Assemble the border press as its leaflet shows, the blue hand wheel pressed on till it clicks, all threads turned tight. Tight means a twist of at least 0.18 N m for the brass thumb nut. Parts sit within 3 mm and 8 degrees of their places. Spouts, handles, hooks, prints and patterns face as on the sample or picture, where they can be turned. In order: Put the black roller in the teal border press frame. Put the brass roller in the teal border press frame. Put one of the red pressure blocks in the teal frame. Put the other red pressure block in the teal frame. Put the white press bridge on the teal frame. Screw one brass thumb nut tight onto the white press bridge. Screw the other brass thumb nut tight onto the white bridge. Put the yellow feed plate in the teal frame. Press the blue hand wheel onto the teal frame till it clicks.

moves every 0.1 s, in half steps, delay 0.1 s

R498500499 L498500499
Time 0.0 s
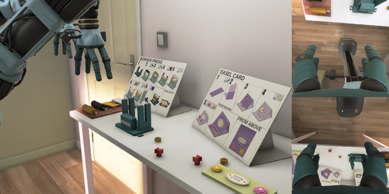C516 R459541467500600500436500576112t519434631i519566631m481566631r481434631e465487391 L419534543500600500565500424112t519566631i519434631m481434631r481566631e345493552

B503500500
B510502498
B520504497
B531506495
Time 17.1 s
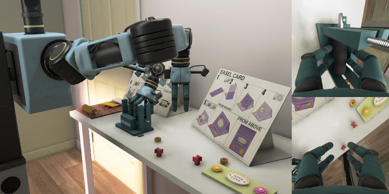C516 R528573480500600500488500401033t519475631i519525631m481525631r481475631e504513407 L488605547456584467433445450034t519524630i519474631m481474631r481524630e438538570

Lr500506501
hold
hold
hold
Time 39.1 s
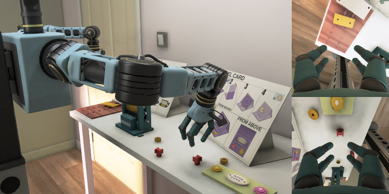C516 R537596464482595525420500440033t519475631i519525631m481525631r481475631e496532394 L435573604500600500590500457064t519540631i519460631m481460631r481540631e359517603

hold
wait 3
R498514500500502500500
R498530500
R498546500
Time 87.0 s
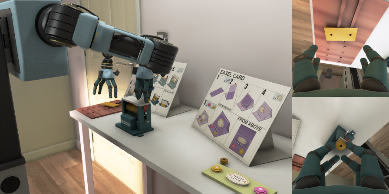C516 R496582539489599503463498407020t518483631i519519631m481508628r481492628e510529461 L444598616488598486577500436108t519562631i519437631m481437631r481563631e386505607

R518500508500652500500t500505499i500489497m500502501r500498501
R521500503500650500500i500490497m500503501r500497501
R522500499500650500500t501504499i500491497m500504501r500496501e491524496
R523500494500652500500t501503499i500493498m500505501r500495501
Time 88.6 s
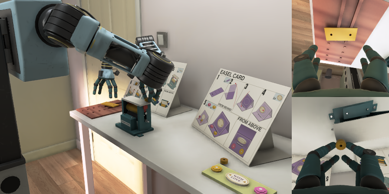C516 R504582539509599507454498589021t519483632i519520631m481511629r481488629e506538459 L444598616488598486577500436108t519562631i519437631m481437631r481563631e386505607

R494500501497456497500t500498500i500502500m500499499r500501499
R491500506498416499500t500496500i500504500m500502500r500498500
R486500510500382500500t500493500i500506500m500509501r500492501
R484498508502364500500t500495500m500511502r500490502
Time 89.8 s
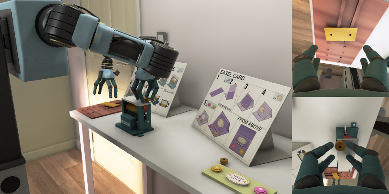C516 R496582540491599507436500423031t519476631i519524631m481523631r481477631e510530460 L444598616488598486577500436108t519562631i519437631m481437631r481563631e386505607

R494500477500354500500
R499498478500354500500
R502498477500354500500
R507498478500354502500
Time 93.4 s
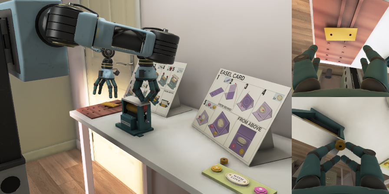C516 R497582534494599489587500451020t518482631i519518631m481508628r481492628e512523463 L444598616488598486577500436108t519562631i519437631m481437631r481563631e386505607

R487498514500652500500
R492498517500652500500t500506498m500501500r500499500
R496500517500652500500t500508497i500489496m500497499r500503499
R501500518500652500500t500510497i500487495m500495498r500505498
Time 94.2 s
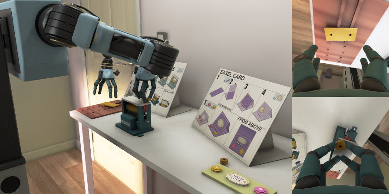C516 R496582540491599508436500423019t518483631i519518631m481507627r481493627e510530460 L444598616488598486577500436108t519562631i519437631m481437631r481563631e386505607

R518498506500652500500t500507498i500490497m500501501r500499501
R521500501500652500500t501505498i500492497m500503501r500497501
R520498497500652500500i500493498m500504501r500496501
R520498491500652500500t501503499i500495498m500505501r500495501
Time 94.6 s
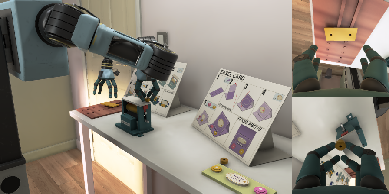C516 R500582542500599512400500500020t518483631i519519631m481509628r481492628e509533459 L444598616488598486577500436108t519562631i519437631m481437631r481563631e386505607

R517498487500650500500t500504499i500493498m500503501r500497501
R515498486500636500500t500507498i500489497m500498499r500502499
R511498485500616500500t500509497i500485495m500493497r500507497
R505498488500578500500
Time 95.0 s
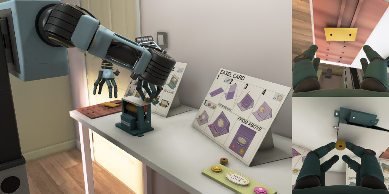C516 R503582540509599509433500574020t519483631i519519631m481511629r481490629e507536459 L444598616488598486577500436108t519562631i519437631m481437631r481563631e386505607

Ri500486495
Rt500508497i500488495m500499500r500501500
R499498496500504500500t500507498i500489496m500501501r500500501
Rr500499501
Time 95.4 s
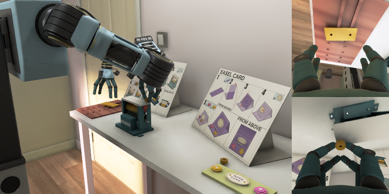C516 R504582539510599506454499589019t519483631i519518631m481508627r481493627e506538460 L444598616488598486577500436108t519562631i519437631m481437631r481563631e386505607

Rt500506498i500490497
Ri500491497m500501500r500498500
R500498498500494500500t500503499i500495499r500499500
R498498499500484500500t500501500i500499500m500499500r500501500
R494498501500456500500t500498500i500502500m500502500r500499500
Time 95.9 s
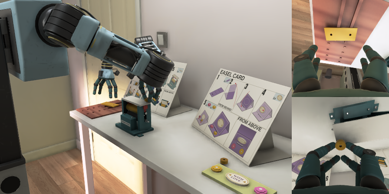C516 R504582539510599506453500588021t518482631i519519631m481509628r481492628e506538460 L444598616488598486577500436108t519562631i519437631m481437631r481563631e386505607

R491500506500416500500t500496500i500504500m500504501r500496501
R488500509500382500500t500494499i500506499m500510501r500489501
R484498508500364500500t500494500m500511502r500488502
R481498505500358500500t500498500i500501500m500510502r500490502
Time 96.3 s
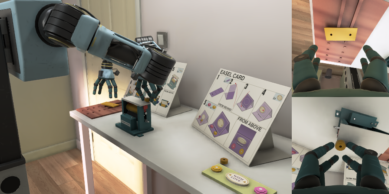C516 R502582541507599510417500556030t518477631i519524631m481514629r481486629e507536460 L444598616488598486577500436108t519562631i519437631m481437631r481563631e386505607

R480498501500356500500r500493502
R479498497502354501500m500504501
R480500493500354502500
R481498488500354502500
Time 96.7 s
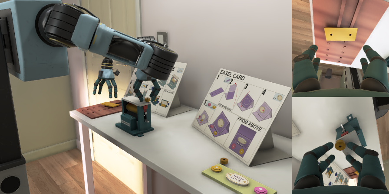C516 R498582541496599511406500466032t518476631i519524631m481522631r481477631e510532459 L444598616488598486577500436108t519562631i519437631m481437631r481563631e386505607

R484498485500354500500r500499500
R485498483502354500500m500501500
R489498480502354500500
R494498477500354502500
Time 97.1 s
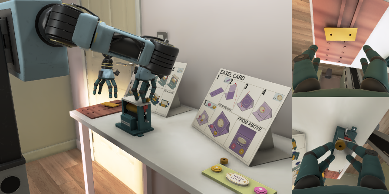C516 R496582539489599504463500407031t518476631i519524631m481523631r481477631e510529460 L444598616488598486577500436108t519562631i519437631m481437631r481563631e386505607

R498498476500354502500
R502500477500354500500
R507500478500354500500
R509498479500354500500
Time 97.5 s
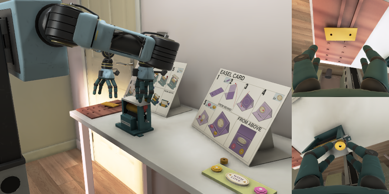C516 R496582536489599496535500406031t518476631i519524631m481524631r481477631e511526461 L444598616488598486577500436108t519562631i519437631m481437631r481563631e386505607

R512498483500354500500
R515498486500354502500
R518498489500354500500
R521500493500354500500
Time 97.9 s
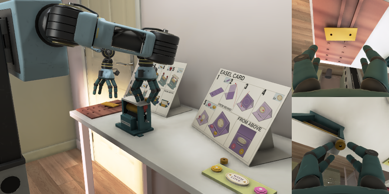C516 R499582533497599488596500473031t518476631i519524631m481524631r481477631e512522464 L444598616488598486577500436108t519562631i519437631m481437631r481563631e386505607

R520498499500354500500
R519500503500356500500
R518498506500356500500
R515498511500354500500t500505500i500495500m500496500r500505500
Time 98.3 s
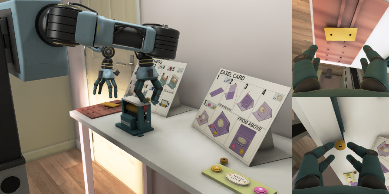C516 R502582533506599489589500545031t518476631i519524631m481524631r481477631e512520464 L444598616488598486577500436108t519562631i519437631m481437631r481563631e386505607

R513498511500354500500
R508498515500362500500t500505500i500495500m500496500
R505500513500376500500t500504500i500495500m500496500r500504500
R502500510500406500500t500505498i500492497m500494498r500507498
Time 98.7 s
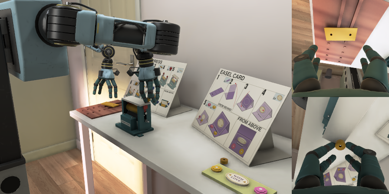C516 R504582536512599497528500596023t519481631i519520631m481520631r481481631e513517463 L444598616488598486577500436108t519562631i519437631m481437631r481563631e386505607

R501500506500444500500t500515494i500477490m500479491r500522491
Rt500523489i500465480m500468482r500532482
R500498498t500521490i500468482m500476486r500524486
Rt500518492i500472486m500487493r500513492
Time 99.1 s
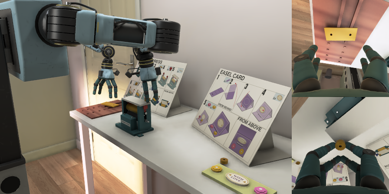C516 R504582538513599501495500600018t519483630i519517631m481506626r481496626e513515463 L444598616488598486577500436108t519562631i519437631m481437631r481563631e386505607

Rt500515493i500475488m500490495r500510494
R499498496500506500500t500513495i500477490m500492497r500508496
R500498492500532500500i500478490m500493497r500507496
R499498488500566500500i500479491r500507497
R496498483500604500500
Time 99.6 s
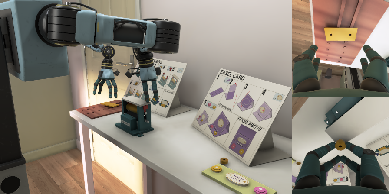C516 R504582537513599500500500600019t519483630i519518631m481507626r481495626e513515463 L444598616488598486577500436108t519562631i519437631m481437631r481563631e386505607

R493498479500630500500r500507497
R488498478500644500500t500513495m500493497
R485498481500650500500i500480491m500494497r500506496
R482498484500650500500
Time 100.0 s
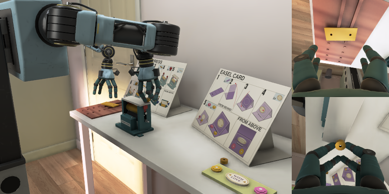C516 R503582534509599491570500572019t519483630i519518631m481507626r481495627e513518464 L444598616488598486577500436108t519562631i519437631m481437631r481563631e386505607

R479498489500652500500t500512496i500480492r500506497
R478498493500652500500
R477498500500652500500t500513495i500479491m500493497r500507497e493528498
R478498503500652500500
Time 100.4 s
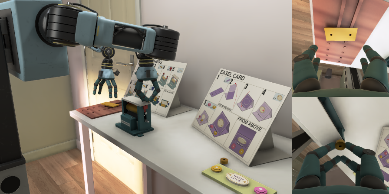C516 R499582533499599488600500492019t519482630i519518631m481507626r481494626e512522464 L444598616488598486577500436108t519562631i519437631m481437631r481563631e386505607

R481498507500652500500
R484498510500652500500
R487498514500652500500t500512496i500480492m500494497r500506497
R492498517500652500500
